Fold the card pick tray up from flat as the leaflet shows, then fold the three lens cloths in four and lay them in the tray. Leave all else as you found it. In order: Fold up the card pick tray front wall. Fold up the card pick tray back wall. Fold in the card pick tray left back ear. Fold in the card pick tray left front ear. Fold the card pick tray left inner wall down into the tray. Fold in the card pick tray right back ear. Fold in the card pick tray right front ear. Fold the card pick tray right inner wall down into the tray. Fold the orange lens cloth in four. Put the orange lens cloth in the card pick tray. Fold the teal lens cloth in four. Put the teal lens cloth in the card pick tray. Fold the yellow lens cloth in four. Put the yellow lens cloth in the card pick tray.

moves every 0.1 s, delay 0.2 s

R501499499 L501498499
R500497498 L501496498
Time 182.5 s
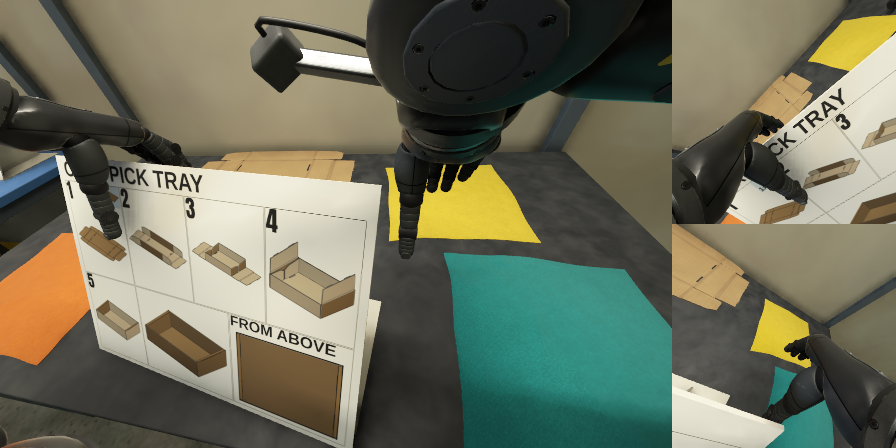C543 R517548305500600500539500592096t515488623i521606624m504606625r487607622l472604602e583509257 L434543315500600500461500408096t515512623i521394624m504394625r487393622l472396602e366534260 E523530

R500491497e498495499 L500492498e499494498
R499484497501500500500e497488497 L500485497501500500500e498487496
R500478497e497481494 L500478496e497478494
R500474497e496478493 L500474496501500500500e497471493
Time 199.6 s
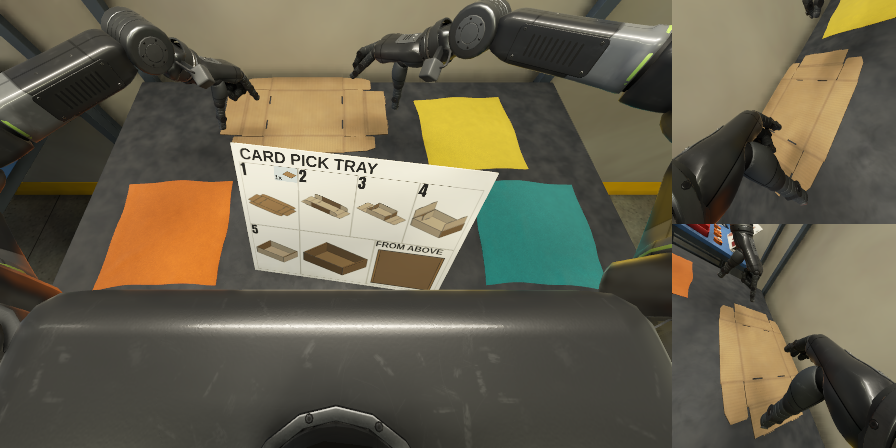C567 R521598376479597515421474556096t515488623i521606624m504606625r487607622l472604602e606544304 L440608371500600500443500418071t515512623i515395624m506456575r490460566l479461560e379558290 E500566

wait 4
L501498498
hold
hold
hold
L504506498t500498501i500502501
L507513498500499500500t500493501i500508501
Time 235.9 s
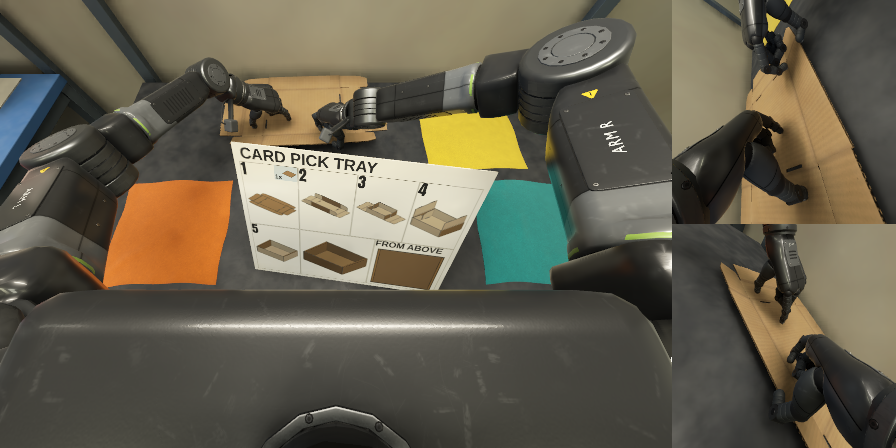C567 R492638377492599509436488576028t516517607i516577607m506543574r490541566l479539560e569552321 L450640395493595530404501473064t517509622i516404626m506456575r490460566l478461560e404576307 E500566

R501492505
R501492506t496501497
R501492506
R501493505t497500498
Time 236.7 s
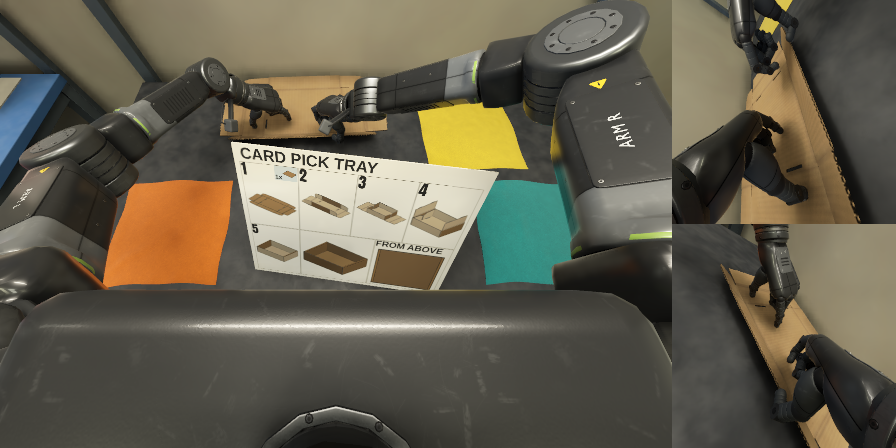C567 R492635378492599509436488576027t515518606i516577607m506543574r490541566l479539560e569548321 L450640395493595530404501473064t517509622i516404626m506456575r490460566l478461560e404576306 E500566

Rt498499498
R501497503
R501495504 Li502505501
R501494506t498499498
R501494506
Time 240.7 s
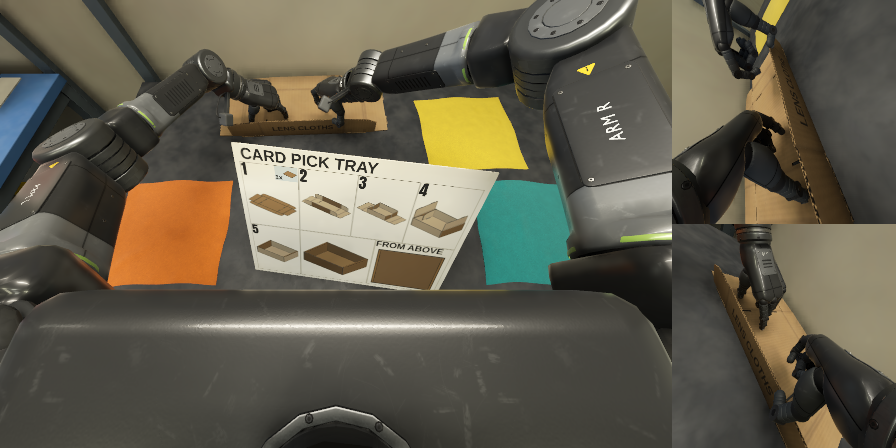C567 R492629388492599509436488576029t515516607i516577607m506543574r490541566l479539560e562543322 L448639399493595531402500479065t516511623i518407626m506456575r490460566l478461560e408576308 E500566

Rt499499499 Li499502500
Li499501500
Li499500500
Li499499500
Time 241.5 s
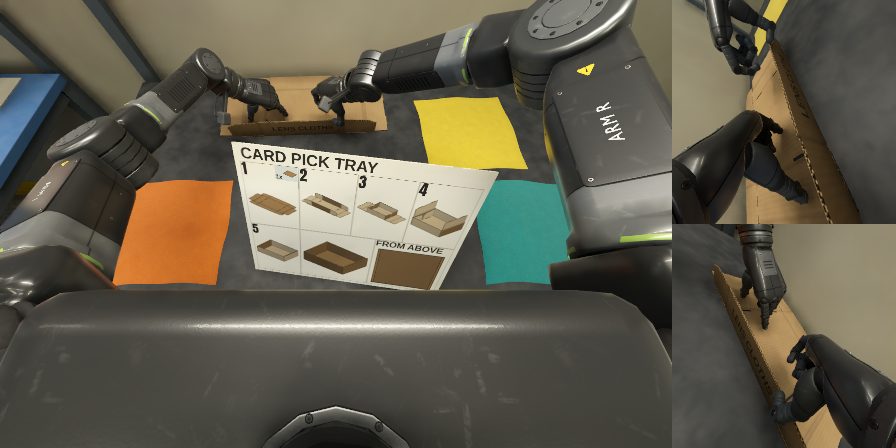C567 R492629388492599509436488576029t516516607i516577607m506543574r490541566l479539560e562543322 L447640400494595532402500481067t516512623i514403626m506456575r490460566l478461560e411576310 E500566

hold
Rt499500499 L501504499i502500500
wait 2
Li502501501
Rt498500499 Li502502501
hold
Li502503501
hold
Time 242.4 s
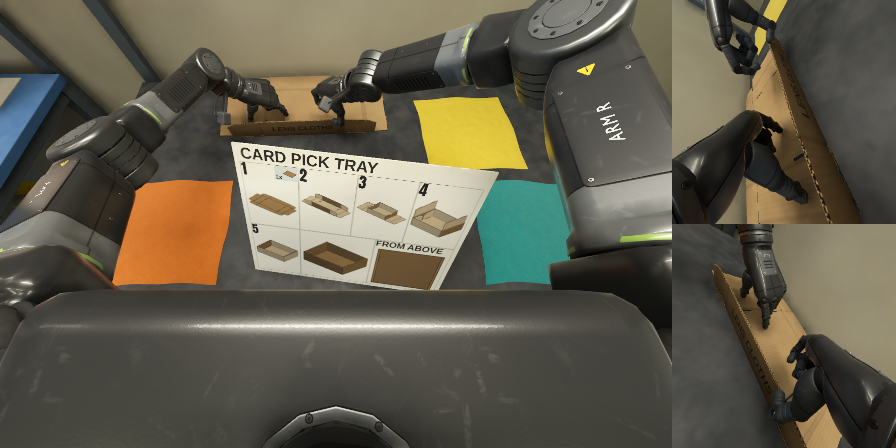C567 R492629388492599509436488576029t516516607i516577607m506543574r490541566l479539560e562543322 L447640400494595532402500480068t516512623i515403626m506456575r490460566l478461560e411576310 E500566

hold
R501500501 L500505499i503503501
R501499503
R501499506
R501499507
R502499507t498501498
R502499507
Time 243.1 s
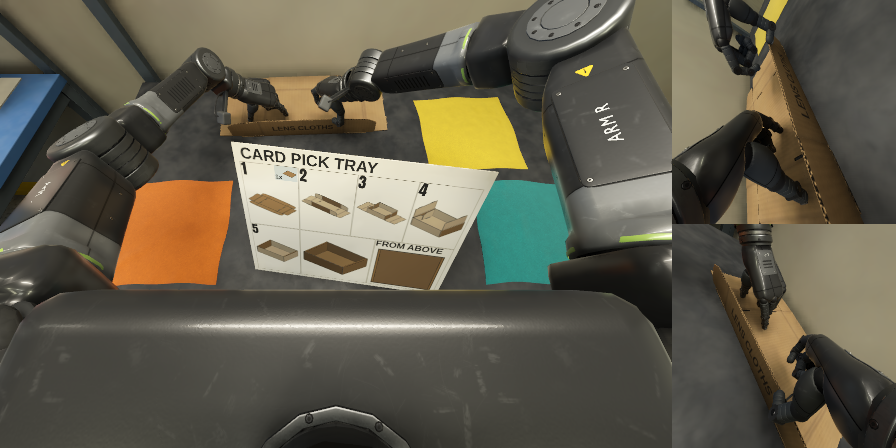C567 R492629389492599509436488576029t516516607i516577607m506543574r490541566l479539560e562544322 L447640401494595532402500480067t516512623i516403626m506456575r490460566l478461560e411576310 E500566

R502499508 L500505498499500502500
R501499508t498500499
R501500508
R501500508
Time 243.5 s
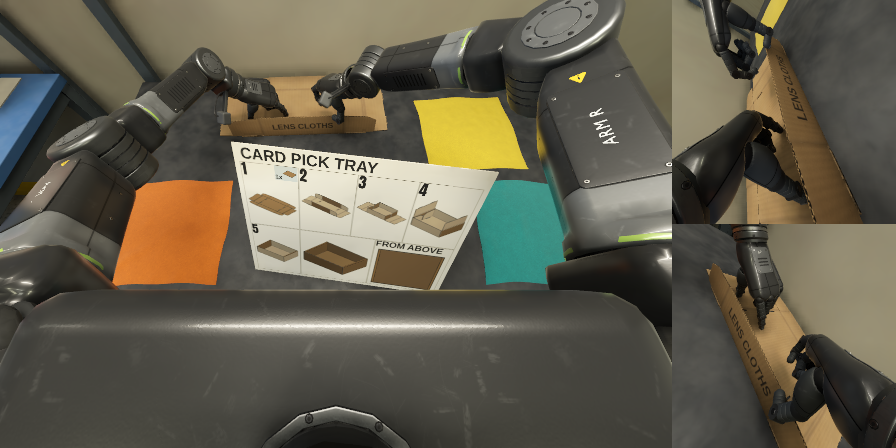C567 R492629391492599509436488576028t516517606i516577607m506543574r490541566l479539560e562547322 L447640401494595532402501480067t516512623i516403626m506456575r490460566l478461560e411576310 E500566

R502500508 Li502502501
R502500507
R502500507
Rt497500499 L501504498i502502500
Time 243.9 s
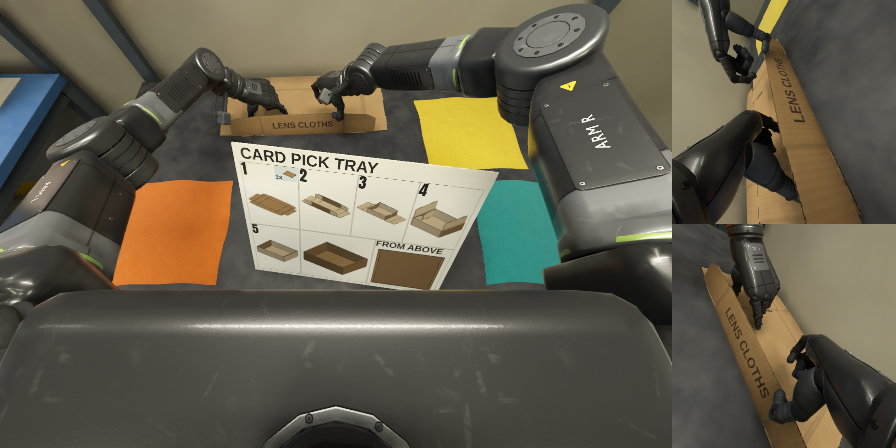C567 R492630394492599509436488576028t516517607i516577607m506543574r490541566l479539560e561550322 L447640400494595532402501480068t516512623i516403626m506456575r490460566l478461560e411576310 E500566

hold
Rt497499499 Li502501500
hold
hold
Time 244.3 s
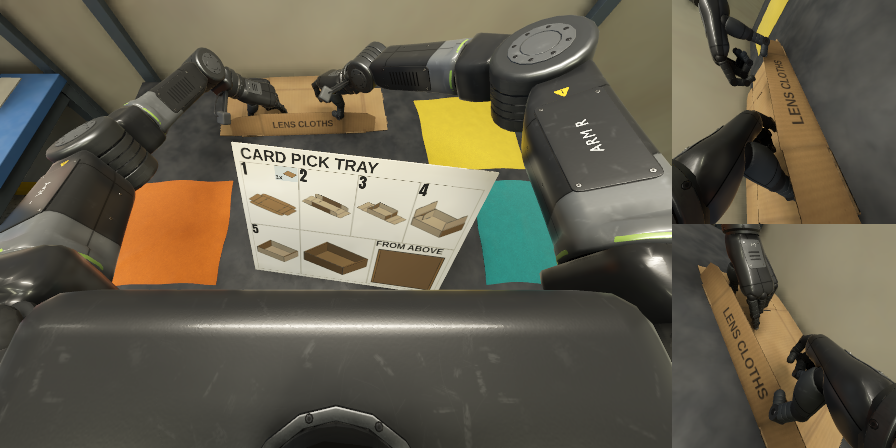C567 R492630396492599509436488576028t516517607i516577607m506543574r490541566l479539560e561552322 L447640400494595532402501480068t516512623i515402626m506456575r490460566l478461560e411576310 E500566

R502499498 Li502502501
R502498495
R502498492t499500499e506496500
R502498491e509499499
R502498491e509500499
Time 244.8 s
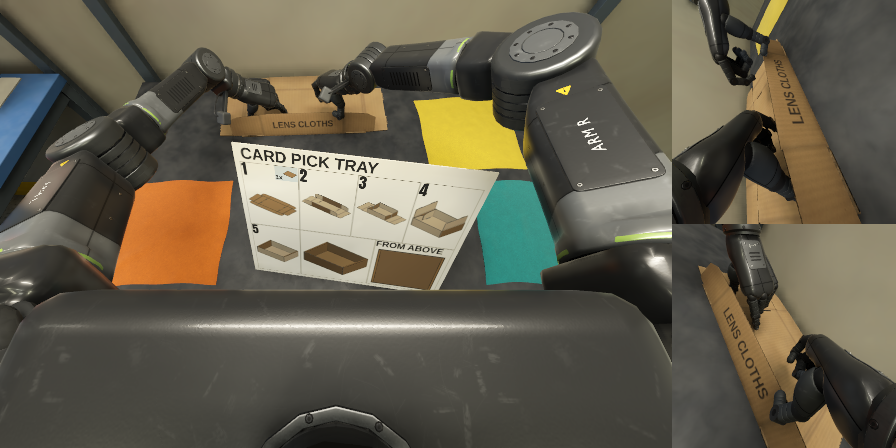C567 R492630395492599509436488576029t515516607i516577607m506543574r490541566l479539560e561551322 L447640400494595532402501480068t516512623i515402626m506456575r490460566l478461560e411576310 E500566

R501499491e507498499
R501499490t500499499e508499499
R501498490e509500499
R501493491e509498499 Li502501500
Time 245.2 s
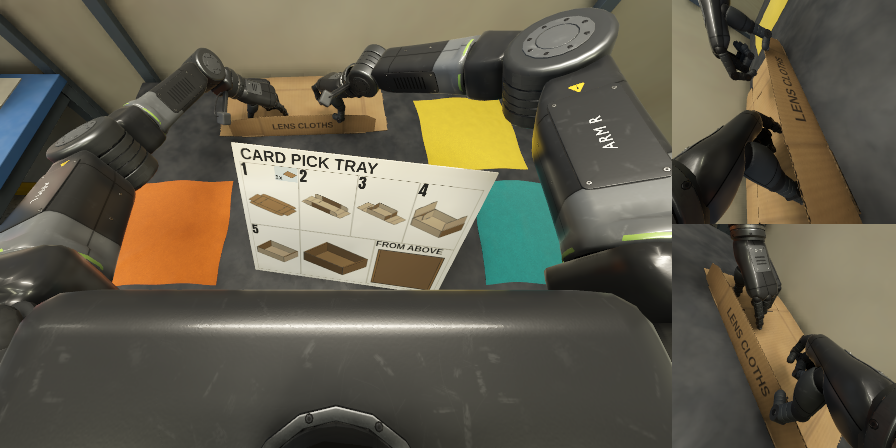C567 R492629392492599509436488576028t515517607i516577607m506543574r490541566l479539560e564550322 L447640400494595532402500480068t516512623i515403626m506456575r490460566l478461560e411576310 E500566

R501489492e509497499
R501490495
Rt500499500
hold
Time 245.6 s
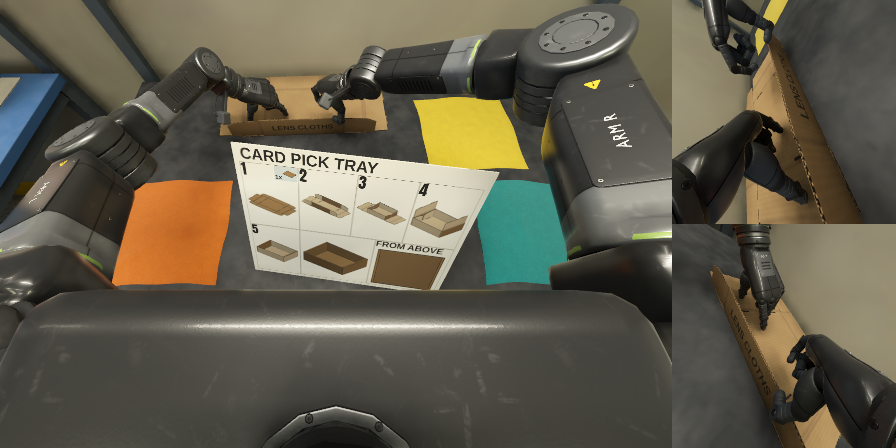C567 R492627389492599509436488576028t515517607i516577607m506543574r490541566l479539560e567549321 L447640400494595532402500480068t516512623i516402626m506456575r490460566l478461560e411576310 E500566

Rt501500500 Li502502501
R500499499
Li502503501
hold
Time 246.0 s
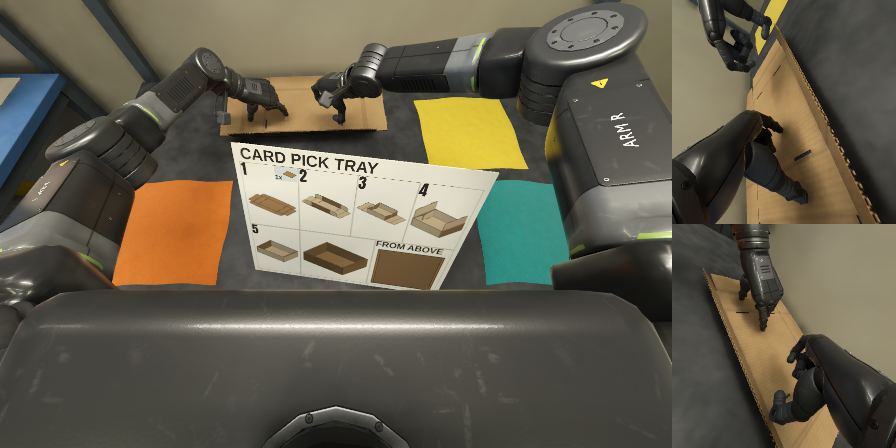C567 R492626388492599509436488576029t516516607i516577607m506543574r490541566l479539560e568549321 L447640400494595532402500480068t516512623i516402626m506456575r490460566l478461560e411576310 E500566

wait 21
L500505498
hold
L500506498499500501500i501502501
hold
L500506498499500501500
L500506499500501501500i502502500
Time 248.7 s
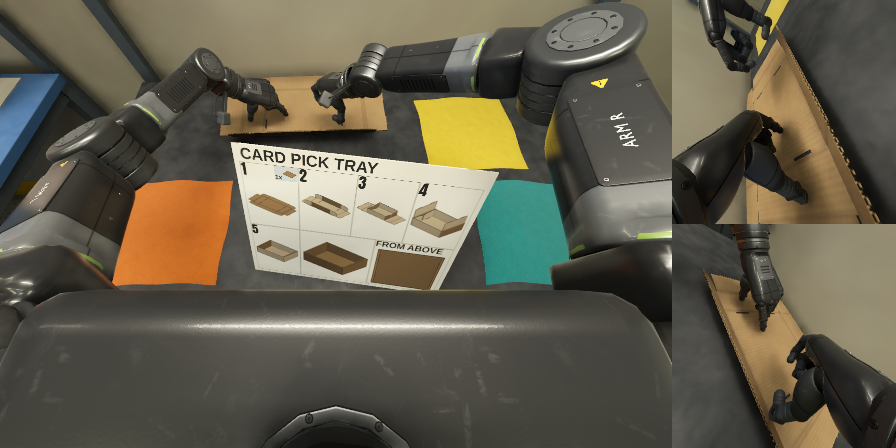C567 R492626388492599509436488576028t516517607i516577607m506543574r490541566l479539560e568549321 L447640400495595532402501480067t516512623i515403626m506456575r490460566l478461560e411576310 E500566

Li502501500
L502506497i502500500
L504506495499500501500t499500500
L507506492
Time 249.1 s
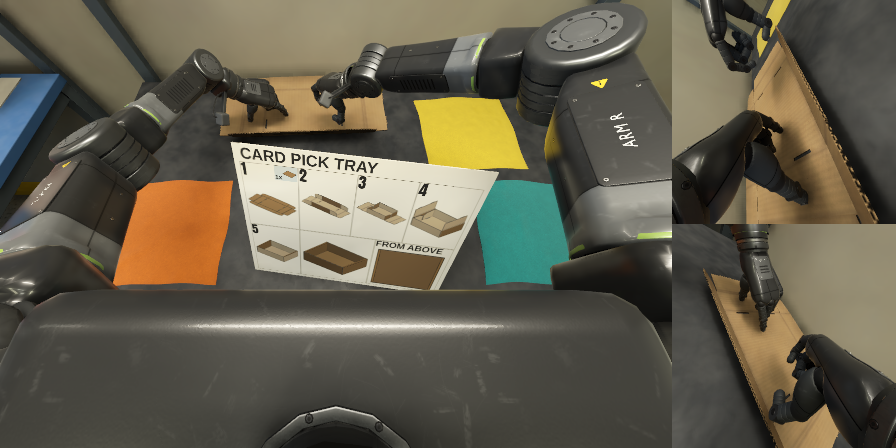C567 R492626388492599509436488576028t516517607i516577607m506543574r490541566l479539560e568549321 L447640400496594533402502481068t516513623i515403626m506456575r490460566l478461560e411577310 E500566

L510505490t500499500
L512505488499501502500
L513505488t502497501
L512505488499502502500t503497501
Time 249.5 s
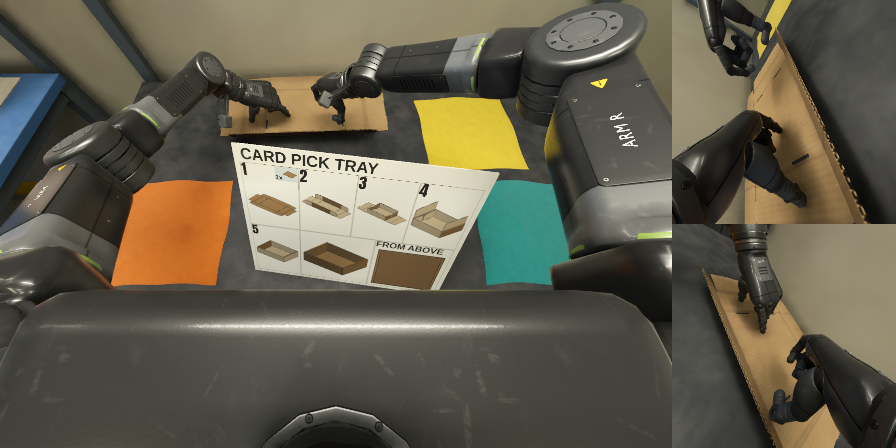C567 R492627388492599509436488576028t516517607i516577607m506543574r490541566l479539560e568549321 L449640398496595532402503480070t513514622i514402626m506456575r490460566l478461560e410577308 E500566

L511505488i504501500
L511506488t503497501
L512506488
L512506488t503496501i504502501
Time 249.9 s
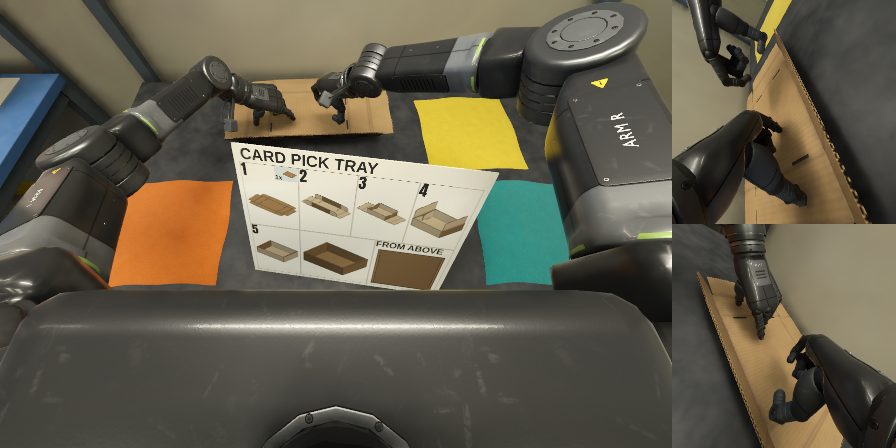C567 R492626388492599509436488576028t516517607i516577607m506543574r490541566l479539560e568549321 L453640395496594533402502482070t514514622i514401625m506456575r490460566l478461560e407578307 E500566

L512506488499502501500i505503502
L511506488t504495502i505504502
L512506487i505506502
L512506487t504495501
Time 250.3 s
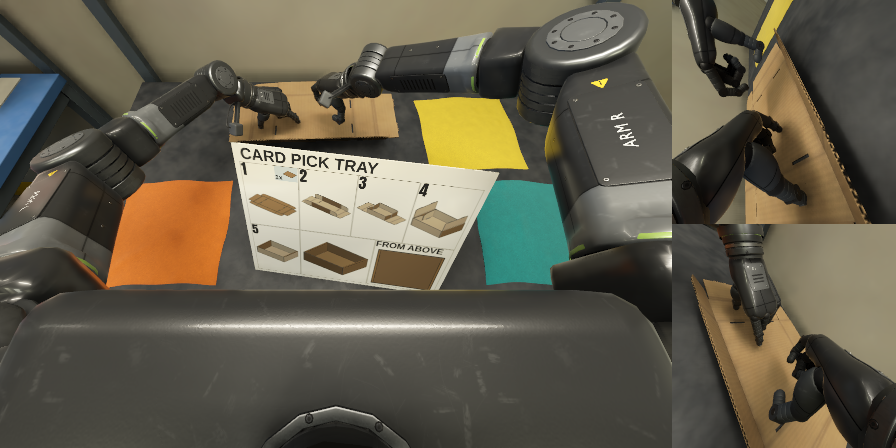C567 R492626388492599509436488576028t516517607i516577607m506543574r490541566l479539560e568549321 L457640392496594533402502482069t514513622i515400625m506456575r490460566l478461560e405578306 E500566

L512506487t504494501
L512507487498502501500t504495501
L511507488
L512507488
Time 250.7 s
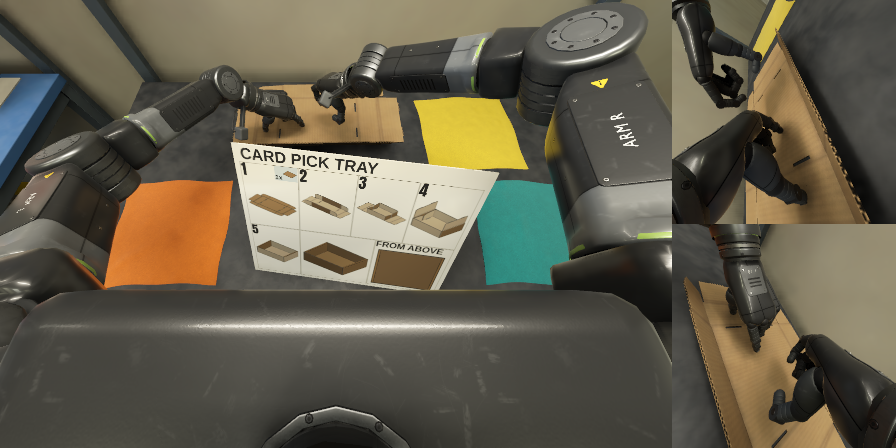C567 R492626388492599509436488576028t516517607i516577607m506543574r490541566l479539560e568549321 L461640389497594533402503483067t515512623i516403626m506456575r490460566l478461560e404578305 E500566

L512506488499502501500
L509506490
Li504502501
hold
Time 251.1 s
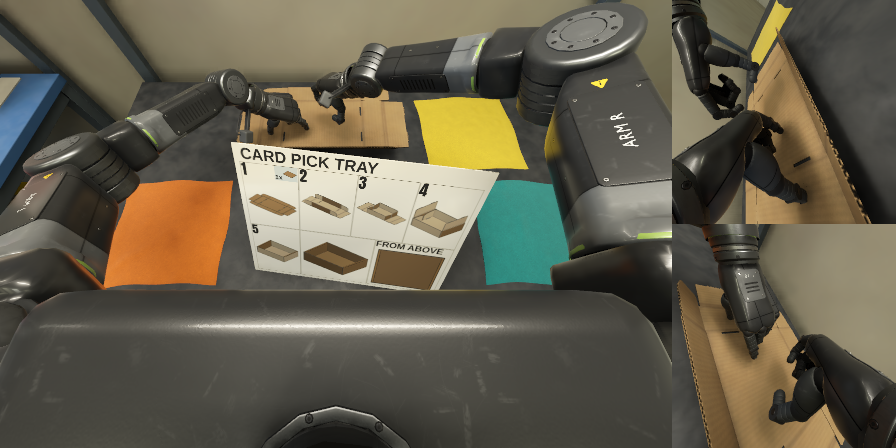C567 R492626388492599509436488576028t516517607i516577607m506543574r490541566l479539560e568549321 L464640386497594533401502484066t515511623i516404626m506456575r490460566l478461560e403578305 E500566

hold
Li503501500
R502498496t499495505i499505505
R504495490501498501500t499491512i499510514 Li503500500
R507493485501497502500t499487516i499514517
R508492483502497502500t498483512i500516511 L502506495
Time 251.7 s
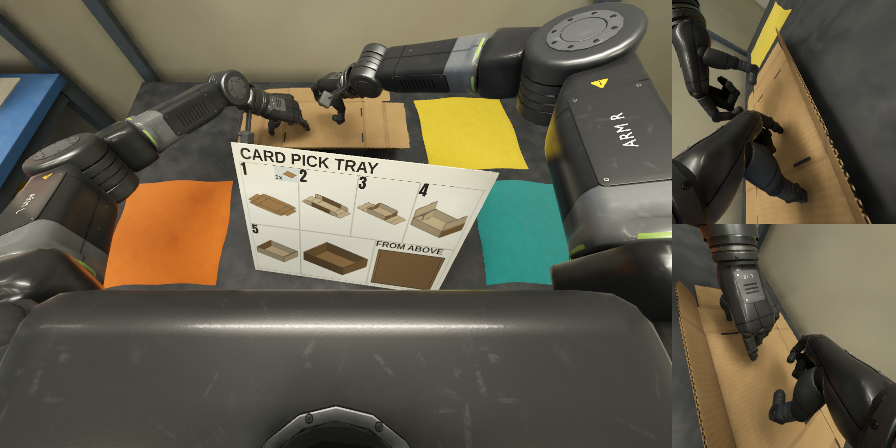C567 R492626388492599509436488576030t516516608i516578609m506543574r490541566l479539560e568549321 L465640386497594533401502485066t515511623i516404626m506456575r490460566l478461560e403578304 E500566

R508492482502497502500t502482505i501515503
R507492482502496501500t502487501i501512499
R508493482501496501500t500493499 Li503501501
R507493482501497502500t499496499 Li503502501
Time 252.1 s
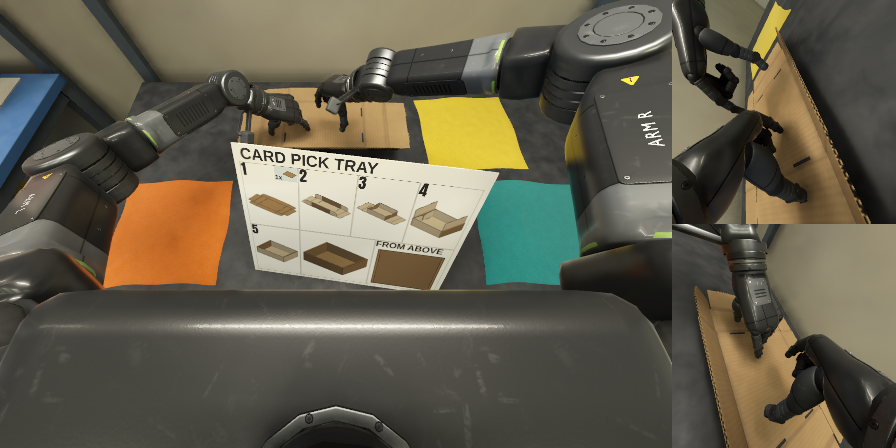C567 R495624382490599511433485573060t515496624i515599625m506543574r490541566l479539560e575547319 L465640386497594533401502485066t515510623i516403626m506456575r490460566l478461560e403578304 E500566

R508493483501497502500
R508493483501496502500 Li503501500
R508492483501496501500
R507492482502496501500
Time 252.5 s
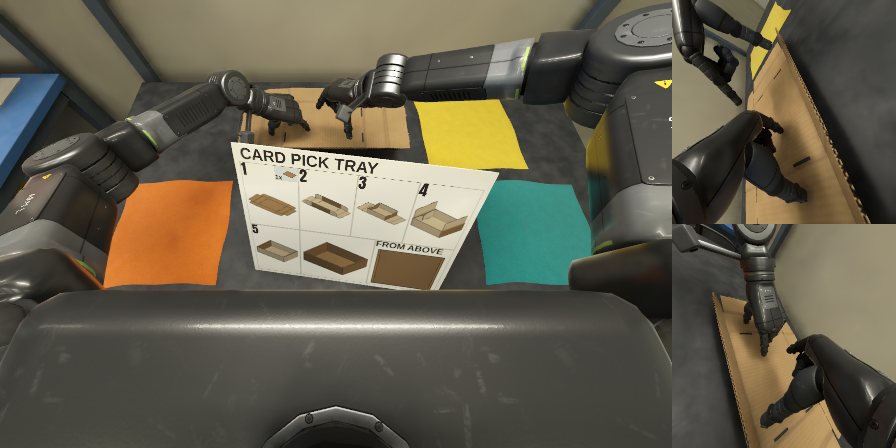C567 R497621376487598513431482570071t515488623i516606624m506543574r490541566l479539560e583547317 L465640386497594533401502485065t515510623i516403626m506456575r490460566l478461560e403578304 E500566

R506495485 L501506496t504498500
R504503490 Li502501501
R501508496500499501500
R500510498e498506501 Li502502501
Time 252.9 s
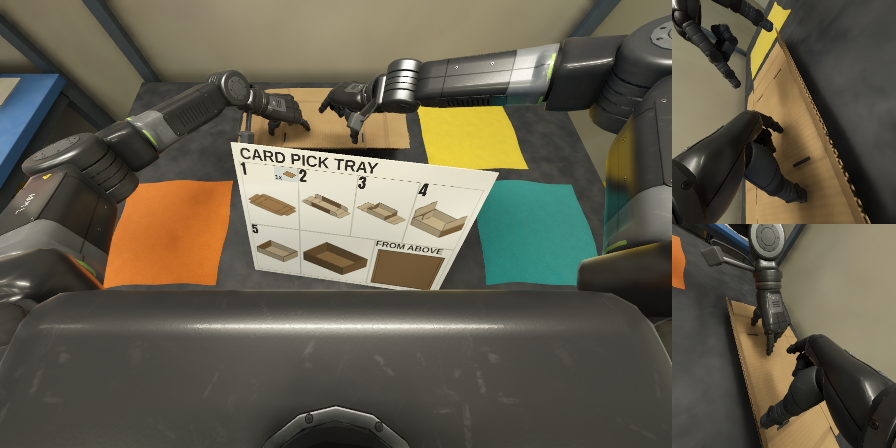C567 R500619370485598514428479566072t515487623i516606624m506543574r490541566l479539560e590547314 L465640386497594533401502485066t515510623i516403626m506456575r490460566l478461560e403578304 E500566

R500510499e498505501
R501510498 Li502501500
R500509498
Li502500500
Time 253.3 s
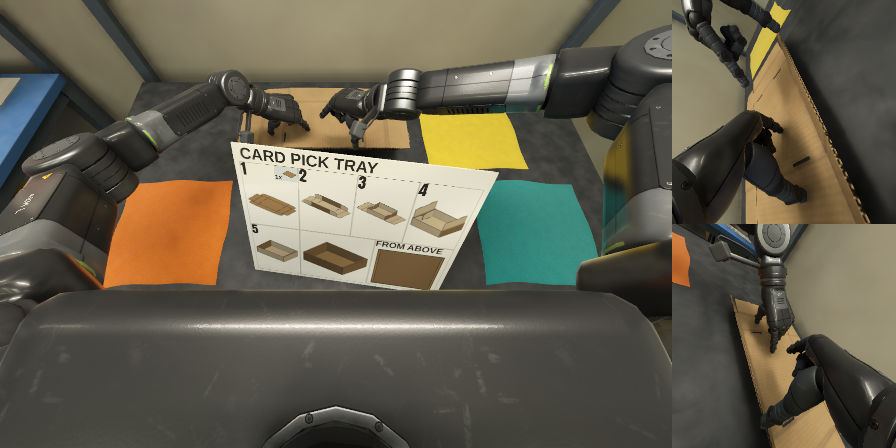C567 R500622369484598514427479565072t515487623i516606624m506543574r490541566l479539560e590549314 L465640386497594533401502485066t515510622i516403626m506456575r490460566l478461560e403578305 E500566

hold
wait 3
R501500501 Lt504498500
R501501502
R501502503 Li503501500
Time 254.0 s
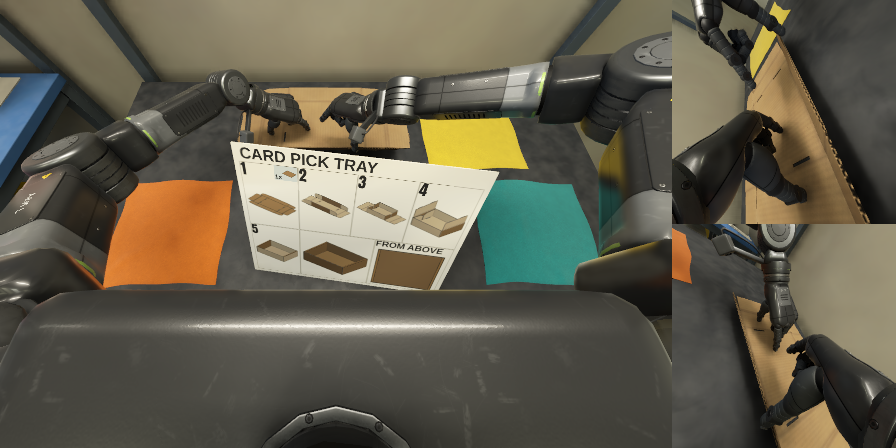C567 R500624368484598514427479565072t515487623i516606624m506543574r490541566l479539560e590551314 L465640386497594533401502485066t515510622i515402626m506456575r490460566l478461560e403578305 E500566

R500502503500501500500
R500501504 Li503502501
R500499505
R501497507 Li503503501
